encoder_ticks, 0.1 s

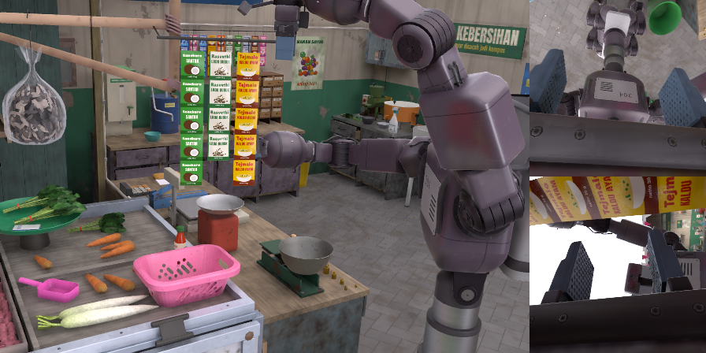R joints 58 57 -46 80 3 71 -173, 618 -186 1331, -21 93 31, -17 28 -95, 56. L joints 153 38 -128 58 -22 105 -146, 525 68 1617, 0 0 -100, 0 -100 0, 94. Torso joints 319. Camera 455 1396 1727, 7 -95 -30, -99 -9 5
2711,2692,1526,2960,2081,2855,83,56,3789,2475,596,2703,1796,3244,392,94,319

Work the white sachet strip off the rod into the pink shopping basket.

2654,2583,1618,2885,2060,2885,80,56,3788,2476,596,2706,1796,3242,392,94,320
